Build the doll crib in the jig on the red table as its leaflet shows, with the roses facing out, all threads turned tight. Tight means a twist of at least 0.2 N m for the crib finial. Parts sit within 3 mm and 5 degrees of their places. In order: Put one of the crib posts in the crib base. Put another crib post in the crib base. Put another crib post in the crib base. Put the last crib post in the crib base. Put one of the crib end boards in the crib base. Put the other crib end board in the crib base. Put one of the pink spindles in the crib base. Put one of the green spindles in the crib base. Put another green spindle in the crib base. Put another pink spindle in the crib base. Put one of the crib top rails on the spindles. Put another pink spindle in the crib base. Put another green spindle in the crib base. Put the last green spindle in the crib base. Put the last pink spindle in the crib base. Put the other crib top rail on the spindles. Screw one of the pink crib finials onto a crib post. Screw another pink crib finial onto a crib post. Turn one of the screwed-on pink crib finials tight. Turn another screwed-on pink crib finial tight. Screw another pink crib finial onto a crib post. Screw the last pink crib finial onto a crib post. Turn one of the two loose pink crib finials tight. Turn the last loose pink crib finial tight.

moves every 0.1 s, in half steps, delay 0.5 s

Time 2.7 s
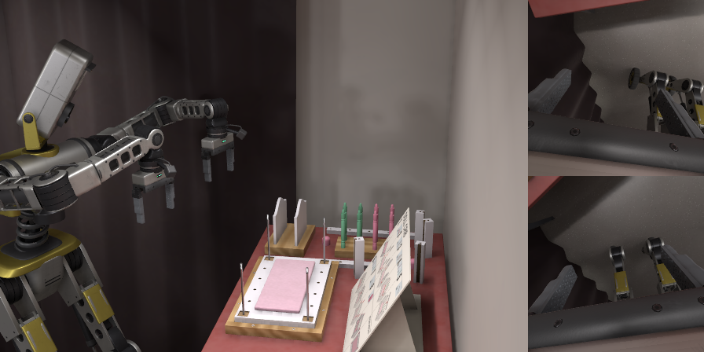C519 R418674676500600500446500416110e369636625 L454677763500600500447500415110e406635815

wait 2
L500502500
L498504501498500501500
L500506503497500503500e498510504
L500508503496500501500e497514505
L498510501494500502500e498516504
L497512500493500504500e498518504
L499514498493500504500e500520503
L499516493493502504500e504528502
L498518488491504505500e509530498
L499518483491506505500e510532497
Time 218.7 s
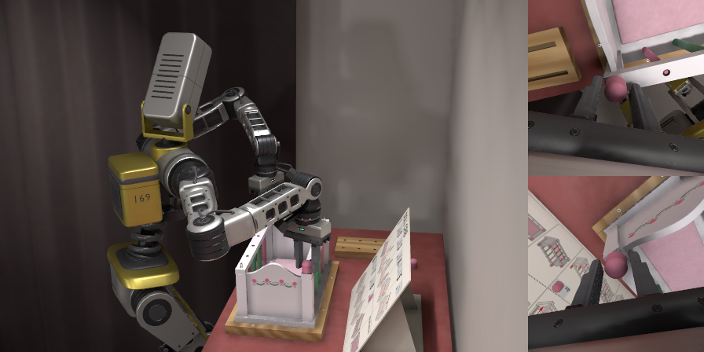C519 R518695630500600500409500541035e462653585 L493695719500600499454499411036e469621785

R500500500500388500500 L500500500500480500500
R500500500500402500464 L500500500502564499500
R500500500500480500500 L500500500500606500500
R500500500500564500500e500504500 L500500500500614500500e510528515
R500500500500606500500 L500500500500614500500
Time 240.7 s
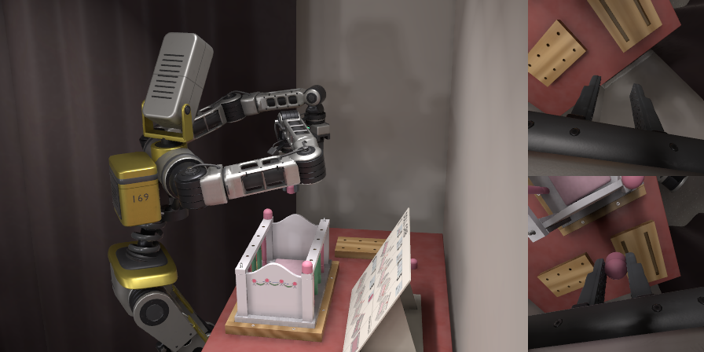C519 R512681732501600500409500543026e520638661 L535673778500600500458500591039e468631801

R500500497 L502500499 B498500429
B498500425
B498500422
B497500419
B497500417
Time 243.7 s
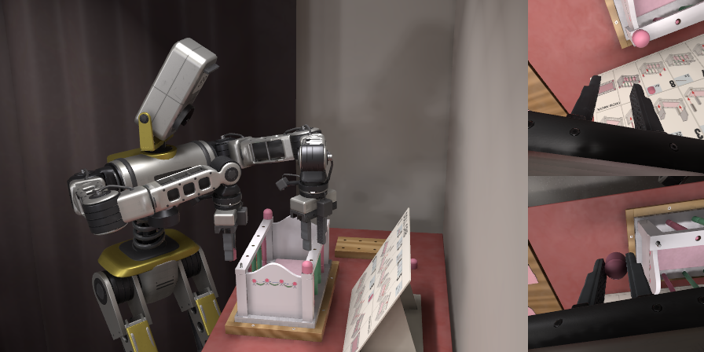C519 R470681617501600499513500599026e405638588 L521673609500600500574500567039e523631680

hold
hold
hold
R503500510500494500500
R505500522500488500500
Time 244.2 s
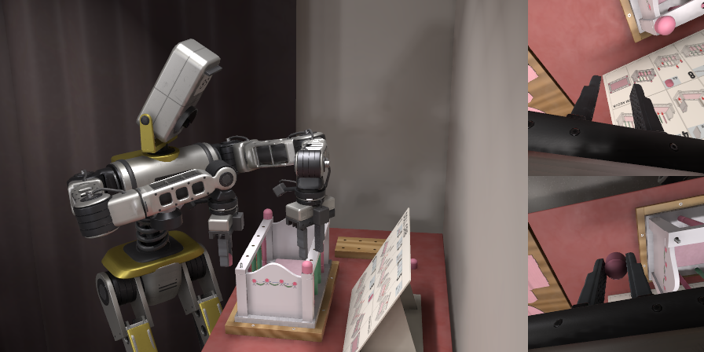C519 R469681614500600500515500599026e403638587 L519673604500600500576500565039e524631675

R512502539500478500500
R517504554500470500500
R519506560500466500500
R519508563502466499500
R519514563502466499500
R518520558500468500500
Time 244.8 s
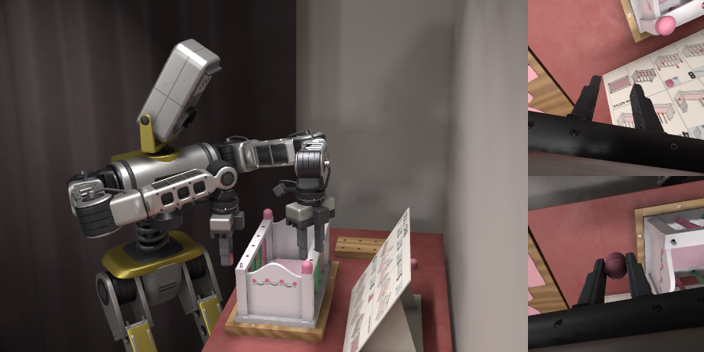C519 R470681617500600500509500600026e406638588 L519673604500600500576500565039e524631675

R513526544500476500500
R507532528500484500500
R503530513
R501524504
R500514500
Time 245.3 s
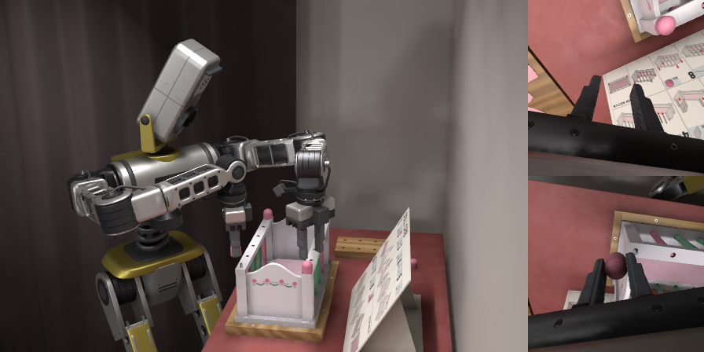C519 R475684633501600500478500598026e417639593 L519673604500600500576500565039e524631675

hold
hold
hold
R500500497
R500502494
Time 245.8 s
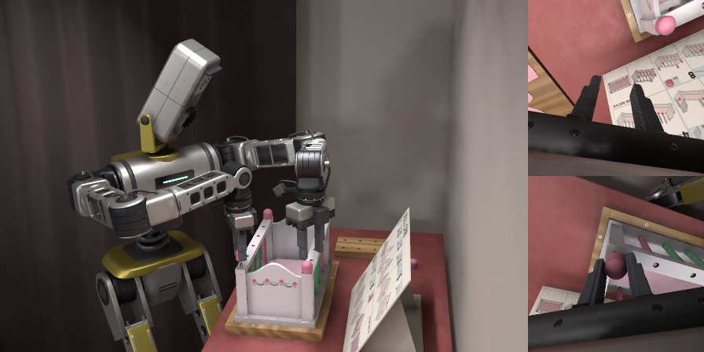C519 R476691639500600500468500595026e419642594 L519673604500600500576500565039e524631675

R502504496
R502506499
R500510500
R500512500
R500512500
R500510500
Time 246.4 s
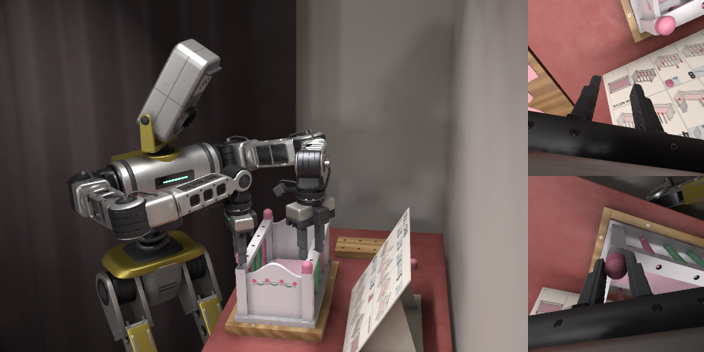C519 R476692638501600500469500595026e419643594 L519673604500600500576500565039e524631675

R500506500
hold
hold
L503504513500496500500
L506508529500490500507
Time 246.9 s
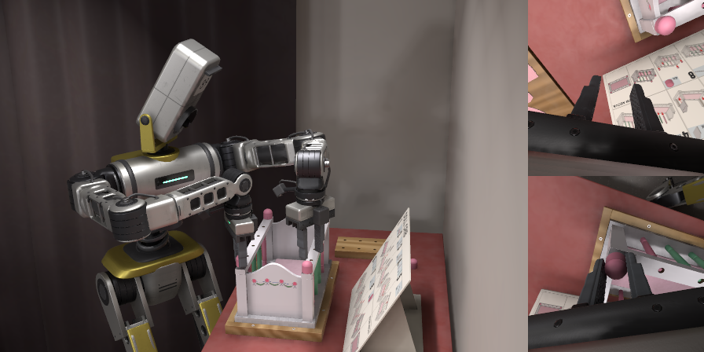C519 R476694638500600500469500595026e419644594 L519673604500600500576500565039e524631675

L514516554500480500500
L520522574500470500500
L525528589500466500500
L529528593501464502500e546512592
L531528594501462502500e538512596
L535528591500462500500e530514592
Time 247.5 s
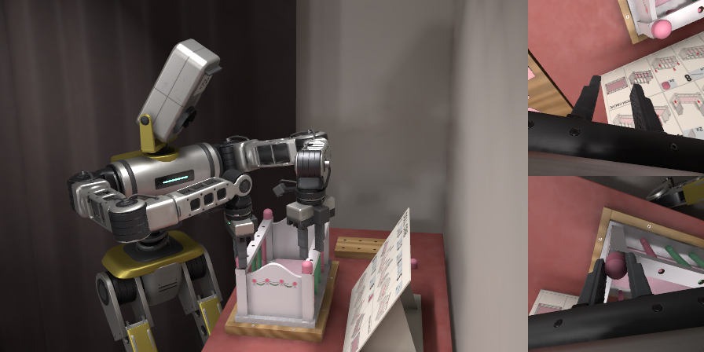C519 R476694638501600500469500595026e419644594 L520674609500600500572500569047e528632681

L538530589500462500500e523518593
L539530587501462502500e516520588
L541532586501464502500e510520590
L544532583501464502500
L547530581500462500500
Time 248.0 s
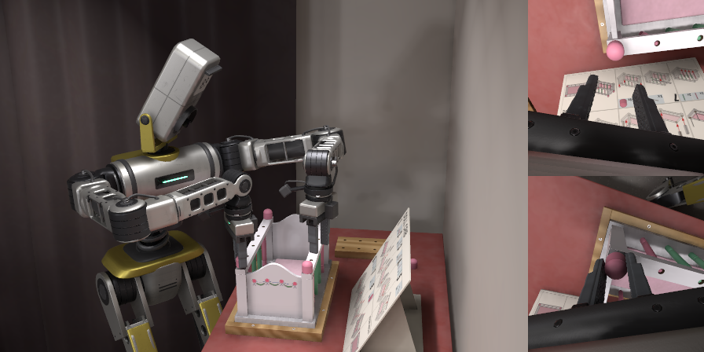C519 R476694638501600500469500595026e419644594 L527681632500600500546500589046e540635706

L550532578500462500500
L550532575501464502500
L553532576501464502500
L556532573502464499500
L559534571502464499500
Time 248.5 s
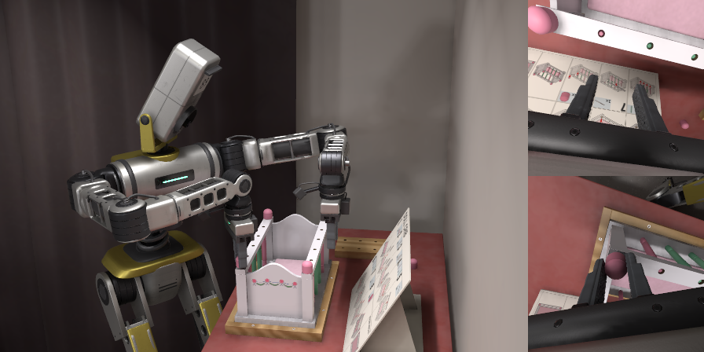C519 R476694638501600500469500595026e419644594 L538690655500600499513501599046e542641730

L561534569500462500500
L563534569500462500500
L567534567500464500500
L570534562500464500500
L571536560500462500500
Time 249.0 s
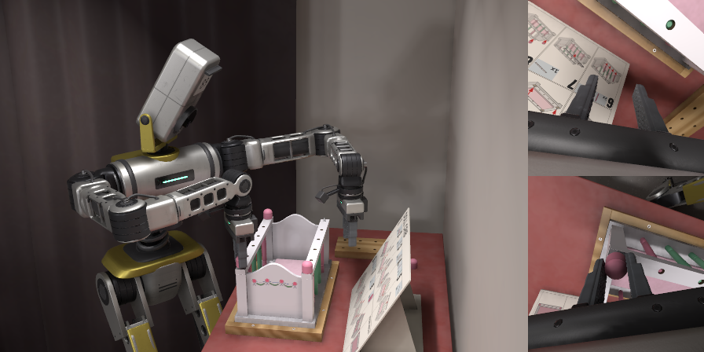C519 R476694638501600500469500595026e419644594 L552698676500600500479500598046e538646748

L573536559502462499500
L576538559502464499500
L577540555500464500500
L581544553500464500500
L582546551500464500500
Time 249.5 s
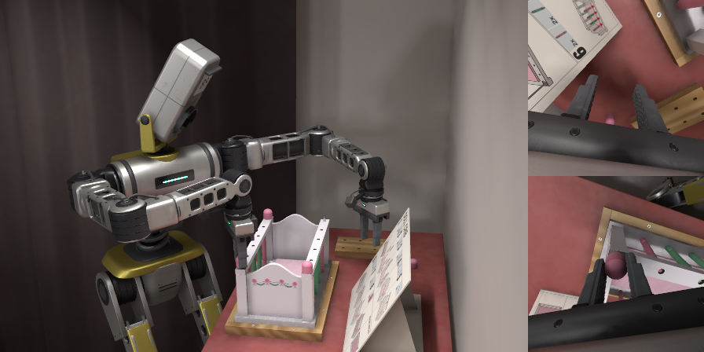C519 R476694638501600500469500595026e419644594 L570708694499600499447500585046e534649757

Re498500501 L577548545500466500500e520504455
L569548539502470499500
L552538524500480497500
L527532514500490497500
L511518501499496498500
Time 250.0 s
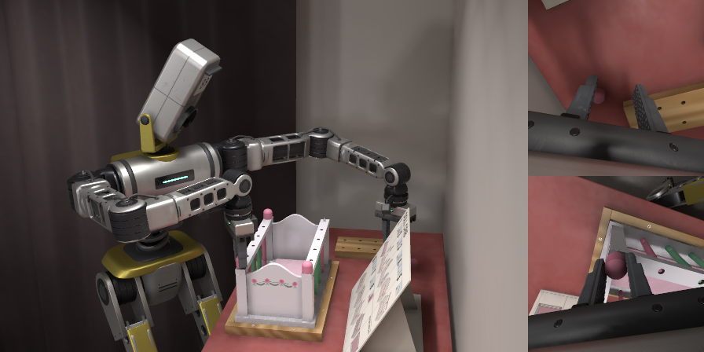C519 R476694638501600500469500595026e419644594 L590719709499600499421500562046e536651753

hold
hold
L500500500
L500502500
L497518500
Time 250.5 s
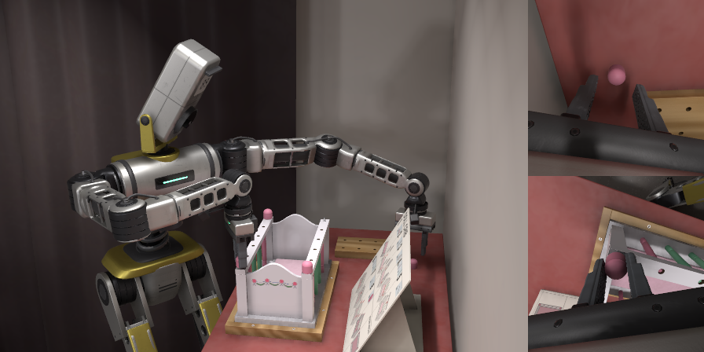C519 R476694638501600500469500595026e419644594 L603729717500600499411500545046e539653743

L493536501
L494546502503500500500
L498542501
L502526499500500500500
hold
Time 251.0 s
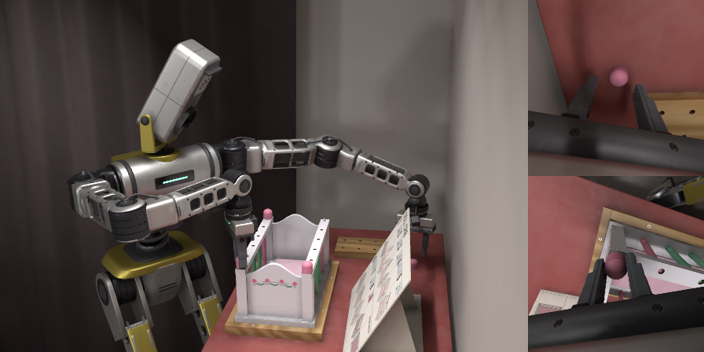C519 R476694638501600500469500595026e419644594 L603731717500600499411500545046e540654743

hold
L500500500500500500460
L500500500500500500460
L500500500500500500465
hold
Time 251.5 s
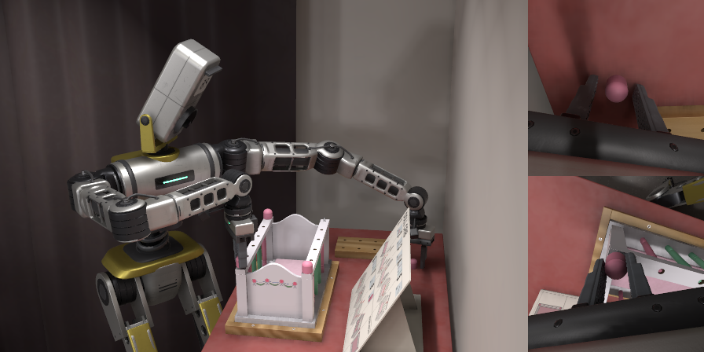C519 R476694638501600500469500595026e419644594 L603739717500600500411500545046e540657740

L500498500
L496486501500496500500
L489470499500492500500
L472454498500482500500
L454446494500470500500
L444446495500462500500
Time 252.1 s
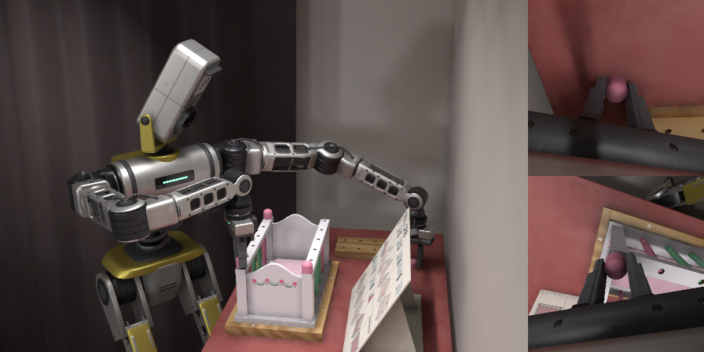C519 R476694638501600500469500595026e419644594 L603739717500600500411500545026e540657740

L441450495500460503500
L441452495500460503500
L441452495500462500500
L441454495500462500500
L441456495500460503500
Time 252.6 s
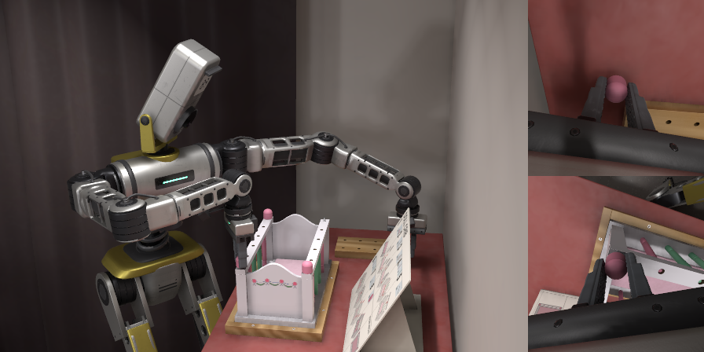C519 R476694638501600500469500595026e419644594 L594727716501600500403501525026e535651754

L441458495500460503500
L441456495500460503500
L441458495500460503500
L441458495501460502500e480508522
L441460495500460500500e480508520
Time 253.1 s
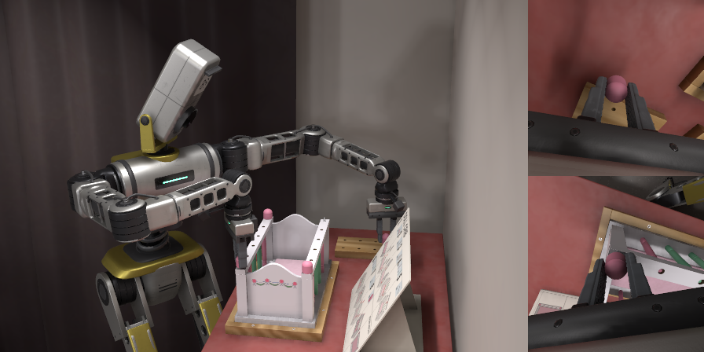C519 R476694638501600500469500595026e419644594 L578714715500600500401500489026e528650766

L442460493498462501500e481508518
L441460492500462503500
L440462493500460503500
L441462495501460502500
L442464496500460500500
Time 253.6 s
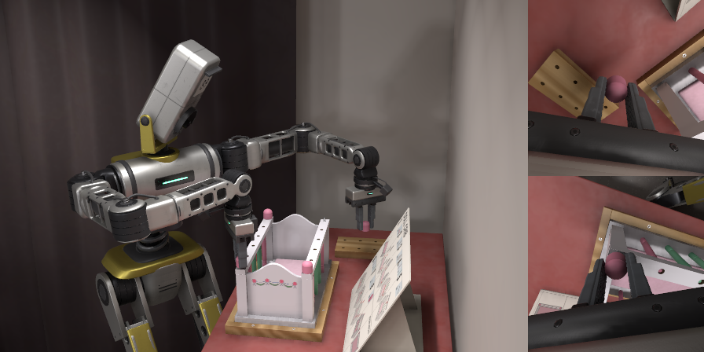C519 R476694638500600500469500595026e419644594 L562703713501600500411501454026e522651773

L442466493498460501500
L444470495500462503500
L451482494501468502500
L461498497500474500500
L477512498498484501500
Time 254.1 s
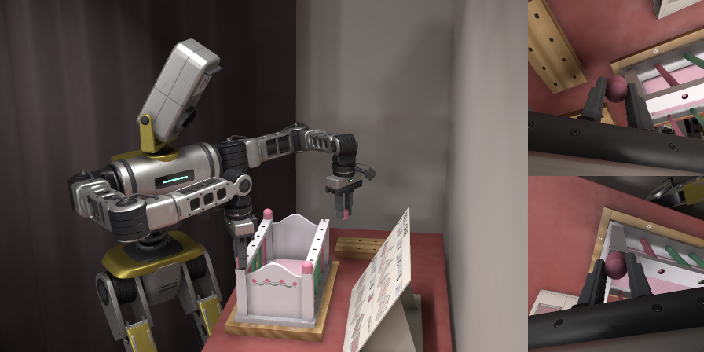C519 R476694638501600500469500595026e419644594 L546692712500600500433500425026e518652777

L493520498
L500516500e499508498
L500506500
hold
hold
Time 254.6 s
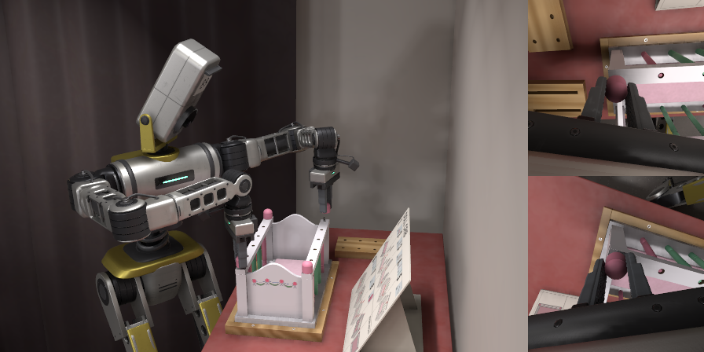C519 R476694638501600500469500595026e419644594 L535689711500600500455500410026e516652778

L502504499
L500508497
L499510498
L500512500
L500514500
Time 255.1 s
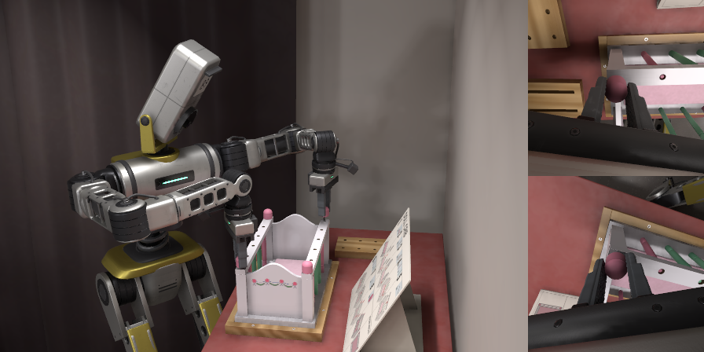C519 R476694638501600500469500595026e419644594 L534691711500600499456499410026e516653778

L500512500
L500508500
hold
hold
R502502499500540500500 L502504499500542500500
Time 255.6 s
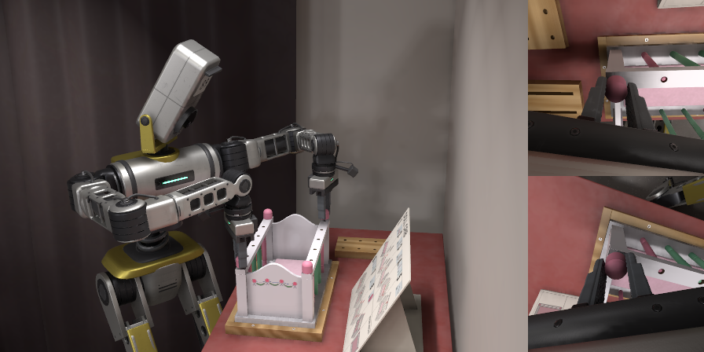C519 R476694638501600500469500595026e419644594 L534694710500600500456499410026e516653779

R502502499500580500500 L502504499500586500500
R502502499500596500500 L500504500500604500500
R502502499500598500500 L500504500500604500500e499506498
R502502499500600500500 L500504500500604500500
R500502497502600499500 L500504500500606500500
R500504497502600499500 L500504500500606500500
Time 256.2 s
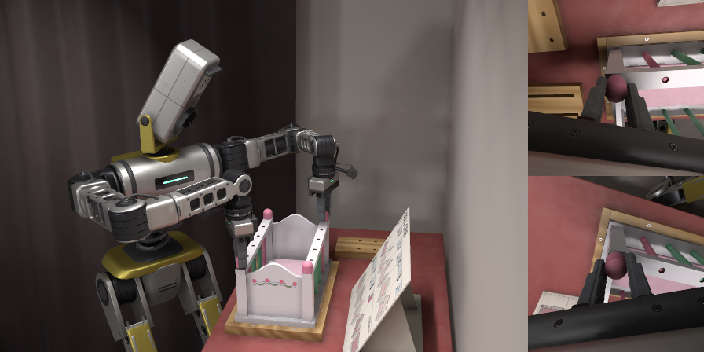C519 R476694638501600500487500599026e419644594 L534694710500600500438500421026e516653779

R500502497501600502500 L500504500502606499500e500504500
R500502497501600502500 L502504499502604499500
R500502497500600500500 L502504499500604500500
R500502497500600500500 L502504499500604500500e500504500
R500502497500600500500 L500504500500606500500
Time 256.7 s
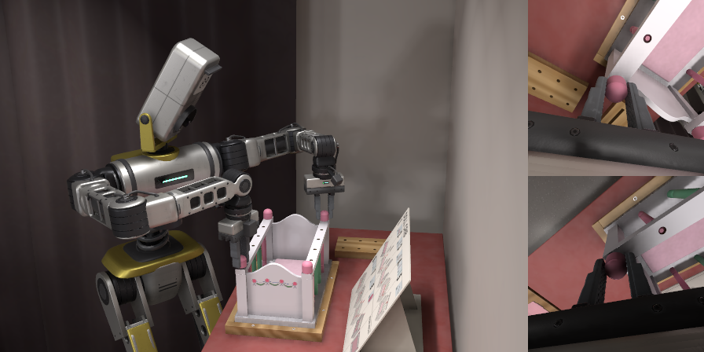C519 R476694638501600500569499572026e419642594 L534694710499600499400499505026e516653779

R500504497501600502500 L500504500499606498500
R497504497501586502510 L502504499499604498500
R497502497500514500500 L502504499500604500500e500506500
R500500500500434500500 L502504499500606500500
R503498500498394501500 L502504499500606500500
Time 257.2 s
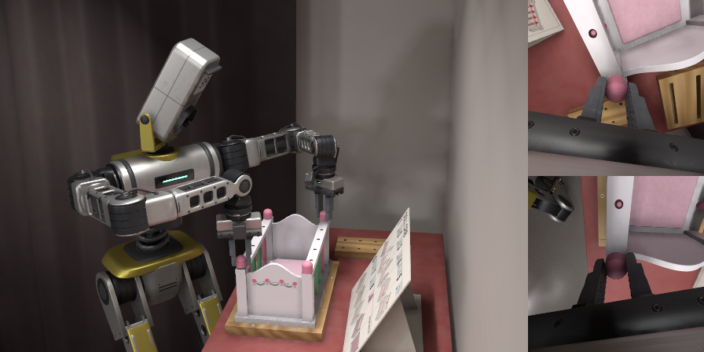C519 R476694638501600500599499490026e419640594 L534694710499600500446500584026e516654778

R503498500500386500500 L502504499500604500500
R500498500500386500500 L502504499499604498500e498504501
R500498500499388498500 L502504499499590498510
R500500500499388498500 L502504499500516500500
R502498499500386500500 L500504500500436500500
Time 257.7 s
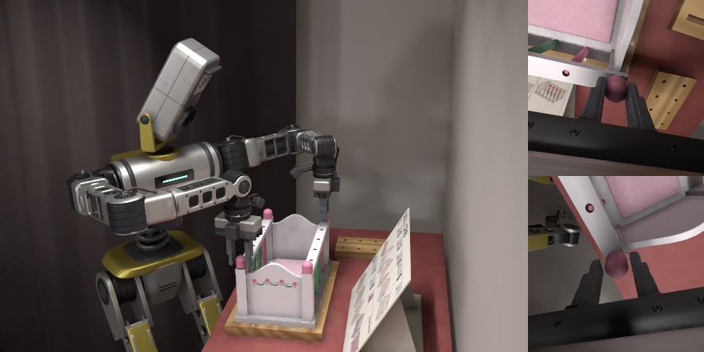C519 R476695638501600500598500479036e419640594 L534695710499600500539500592026e516654778

R500498500500386500500 L500500500500396500500e498502501
R500498500499386498500 L500498500500388500500
R500500500499386498500 L500498500500386500500
R500502500500388500500 L500500500500386500500e500500500
R500500500500388500500 L500498500500386500500
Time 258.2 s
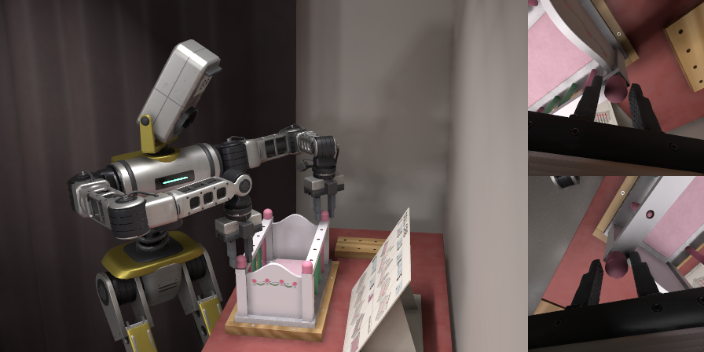C519 R476694638501600500567499574036e419643594 L535695710499600500579501561036e516653779

R500500500500386500500 L500500500500386500500
R500500500499386498500 L500500500500388500500e500502500
R500500500499388498500 L500500500500388500500
R500500500499388498500 L500498500500386500500
R500500500498386501500 L500500500500386500500
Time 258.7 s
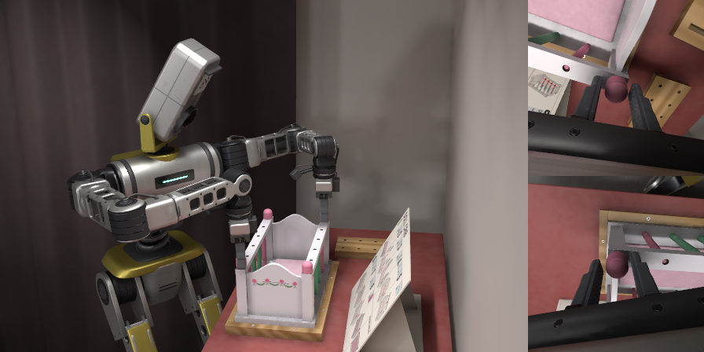C519 R476694638501600501470500595036e419644594 L535695710500600500488500599036e516654779

R500500500498386501500 L500500500498388501500e500502497
R501500502500386500500 L500500500498388501500
R500502500500386500500 L500500500500386500500
R499500498500388500500 L500500500500386500500e500500497
R500500500500388500500 L500500500500386500500
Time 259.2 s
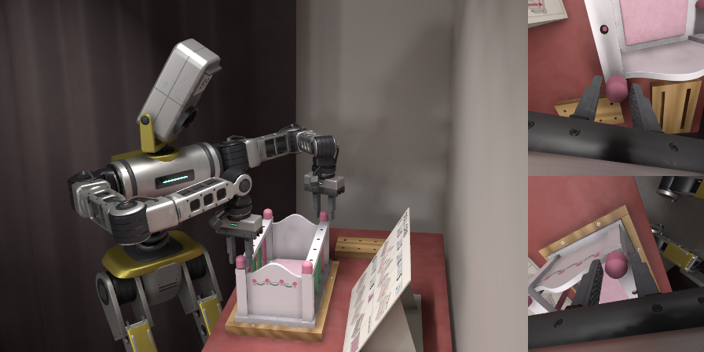C519 R476694638501600500402501522036e419646594 L534695710500600500408500540036e516653779

R500500500499386498500 L500500500500386500500
R500502500499386498500 L500502500498388501500e498500501
R500500500500402500464 L500500500498388501500
R500500500500480500500 L500500500500386500500
R500498500500564500500 L500500500500386500500e500500500
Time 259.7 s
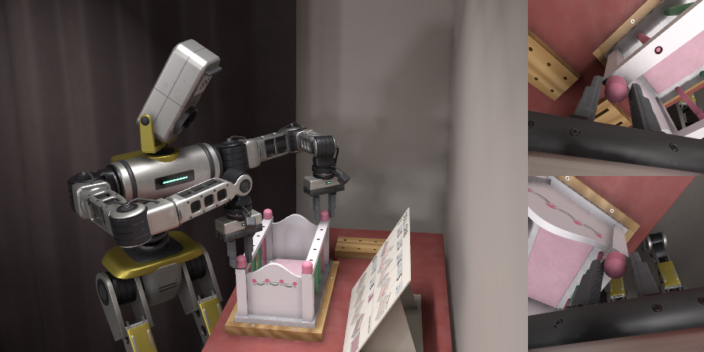C519 R476694638500600501432501426036e419647594 L535694710500600500419500441036e516653779

R500498500500606500500 L500500500500386500500
R500500500500614500500 L500500500500386500500
R500500500501614502500 L500500500500388500500e500500500
R499500498501612502500 L500500500498404501464
R499500498500612500500 L500500500500480500500
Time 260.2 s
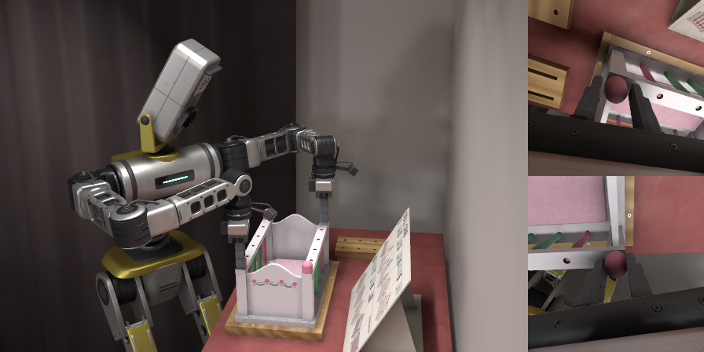C519 R476694638501600501485501401026e419647594 L534695710500600500511500401036e516652779

R499500498500614500500 L500500500500562500500
R499500498500614500500 L500500500500604500500e500506500
R499500498500614500500 L500500500500612500500
R499500498501614502500 L500500500500614500500
R499500498501614502500 L500500500500614500500
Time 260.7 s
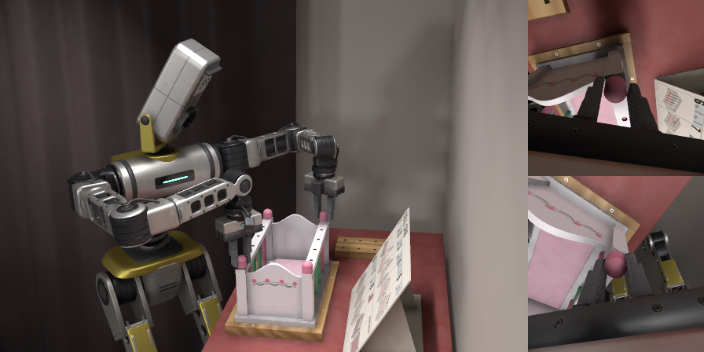C519 R476694638501600500407501462026e419646594 L534695710499600500586500449026e516652779

R499500498500614500500 L500500500500614500500e498504501
R499500498500614500500 L500500500500614500500
R499500498501614502500 L500500500500614500500
R499500498501614502500 L500500500500614500500e502504499
R497500500501612502500 L500500500499614498500
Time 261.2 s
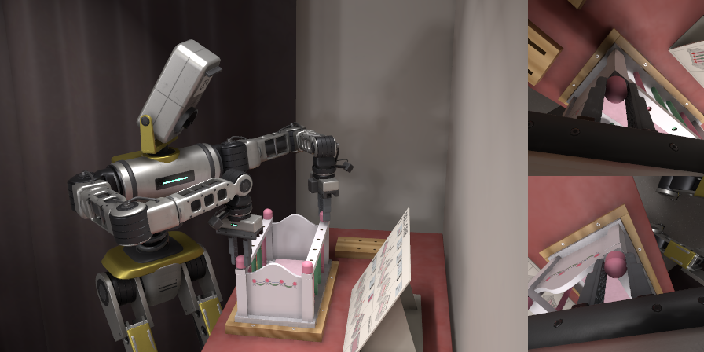C519 R476694638501600500421500561026e419646594 L535695710499600500508500400026e516652779

R497500500500612500500 L500500500499612498500
R497500500500614500500 L501500502500612500500e498502501
R497500500503614500500 L501500502502614499500
R497500500503614500500 L501500502500614497500
R498500501501614502500 L501500502502614499500e502504499
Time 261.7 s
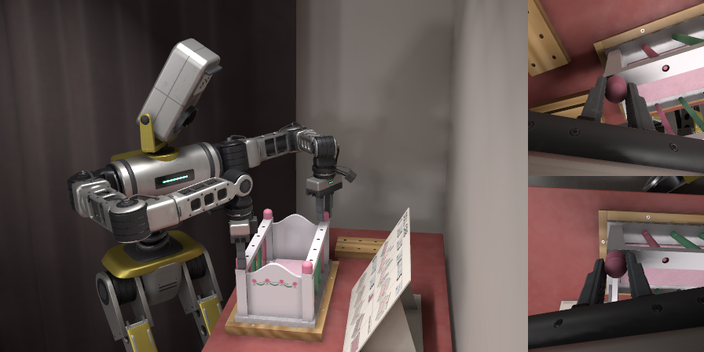C519 R477694638501600500514500599026e419644594 L534695710499600500418499443026e516653779

R498500501501612502500 L501500502502612499500
R498500501501612502500e497484500 L501500502499612498500
R498500501501614502500 L501500502499614498500e497502500
R500500500500606500500 L501500502499606498500
R500500500500566500500 L503500500500568500500
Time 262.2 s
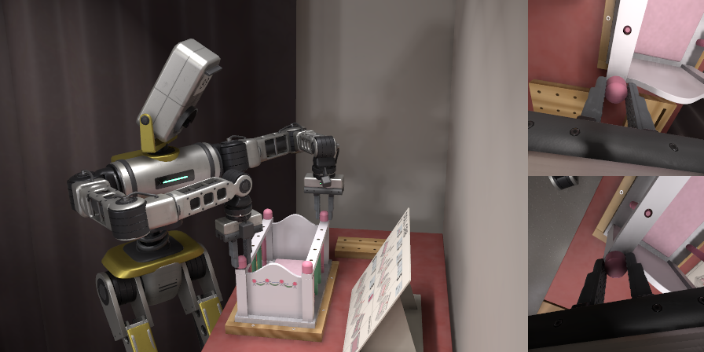C519 R476694638501600500593499538026e419642594 L534695710499600500410499543026e516653779

R500500500500526500500
hold
hold
R500500500500452500510 L503500500500546497500
R500500500500406500500 L503500500500592497500e500506500
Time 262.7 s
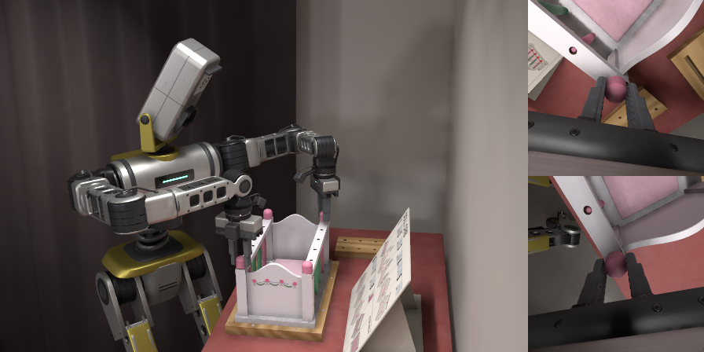C519 R476695638501600500583499444026e419639594 L534695710499600500485500599026e516653779

R500500500500388500500 L503500500499610498500
R500498500500388500500 L503500500500612500500
R500498500500386500500 L502500499500614500500
R500500500499386498500 L502500499499598498510e498504501
R501502502499388498500 L502500499499520498500
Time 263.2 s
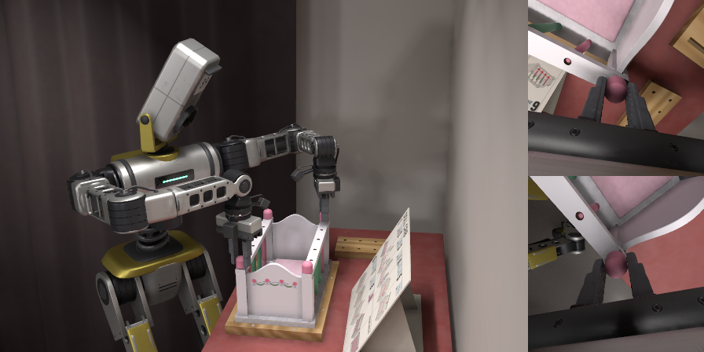C519 R476695638501600500592499460036e419640594 L534695710499600500513500599026e516654779

R500500500499388498500 L502500499500438500500
R500500500498386501500 L500502500500396500500e500500500
R500500500498386501500 L500500500500386500500
R501500502500386500500 L500500500500386500500
R502500499500386500500 L500500500500386500500e502502499
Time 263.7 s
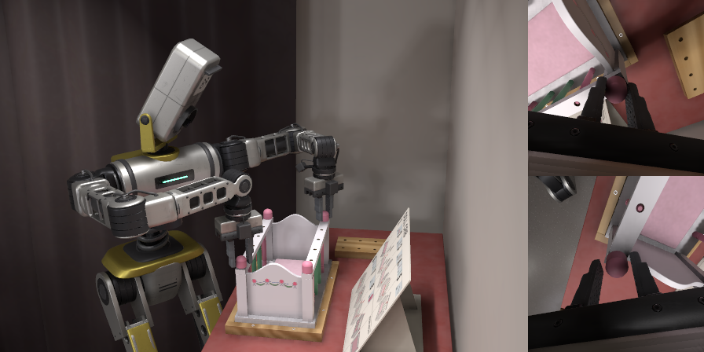C519 R476694638501600500581499559036e419642594 L534695710500600500587500550036e516654779

R500500497499388498500 L500500500500388500500
R500500500499388498500 L500500500498388501500
R500500500500386500500 L500498500498386501500
R500500500500386500500 L500500500500386500500e500502500
R500500500500388500500 L500500500500386500500
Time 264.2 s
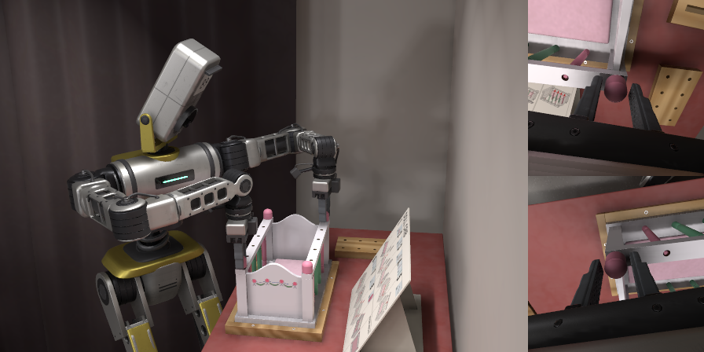C519 R476694638500600500490500599036e419644594 L535695710500600500509500600036e516654779

R500500500500388500500 L500500500500388500500
R500500500500386500500 L498500501500388500500e498500501
R500500500500386500500 L500500500501386502500
R500500500499386498500 L500500500498386501500
R500500500499386498500 L500500500498386501500e500502497
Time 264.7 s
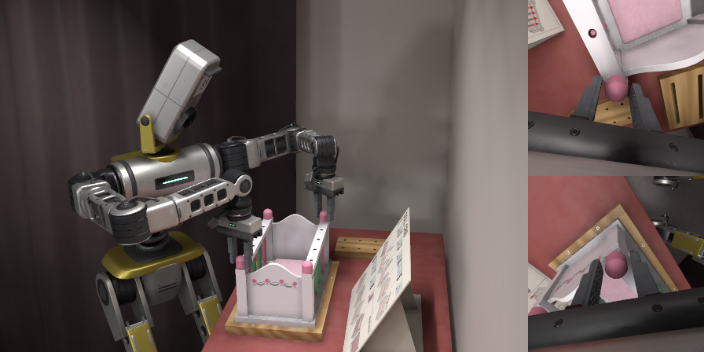C519 R476694638501600500409501541036e419646594 L535695710500600500419500558036e516654779

R500500500498388501500 L500500500500386500500
R500500500498388501500 L500500500500388500500
R500500500500386500500 L500500500500388500500
R500500500500402500464 L500500500498386501500e498502501
R500500500500480500500 L500500500498386501500
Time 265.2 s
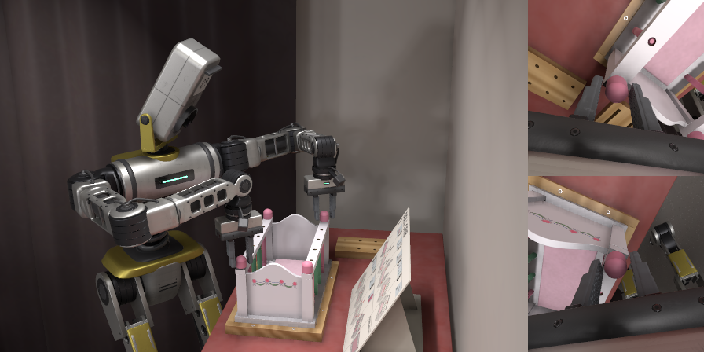C519 R476694638501600500419501442036e419647593 L535695710500600500409500459036e516653779

R500500500500564500500 L500500500500386500500
R500500500500604500500 L500500500500388500500e500500497
R500500500500612500500 L500500500500388500500
R500500500500614500500 L500500500500386500500
R500500500500614500500 L500500500500402500464
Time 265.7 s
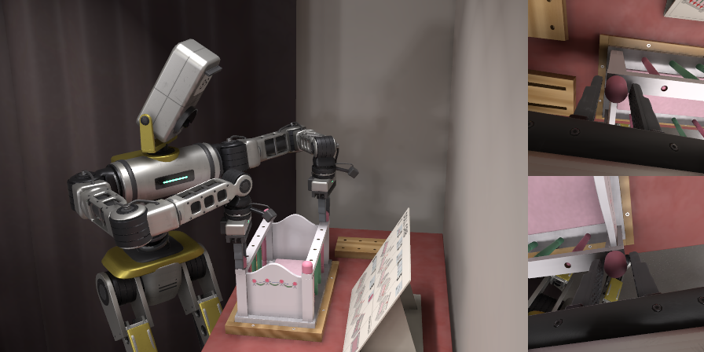C519 R476694638500600500497500400026e419648594 L535695710500600499490499400036e516653779

R499500498500614500500 L500500500500480500500e500504500
R499500498502614499500 L500500500500562500500
R499500498500614500500 L500500500500604500500
R499500498500614500500 L500500500500614500500e500502500
R499500498500614500500 L500500500500614500500
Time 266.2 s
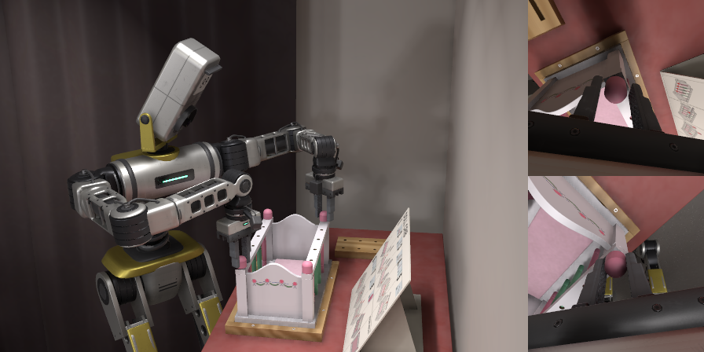C519 R476694638500600500417500444026e419646594 L535695710500600500580500441035e516652779

R499500498501614502500 L500500500500614500500
R499500498500612500500 L500500500500614500500e498504501
R499500498500612500500 L500500500500614500500
R499500498501614502500 L498500501500614500500
R497500500501614502500 L498500501500612500500e498504501
